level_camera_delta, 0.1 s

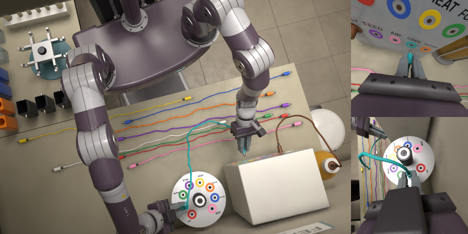R 20 1073 -140, 62 77 18, 26 1 -97, 14. L 267 1230 65, 7 69 -72, -95 -17 -25, 14. Base. Camera 1343, 0 99 15, 100 0 0

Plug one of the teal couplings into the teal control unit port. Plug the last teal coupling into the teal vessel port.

R500502499500500500486 L501500498500502500486 B500500500
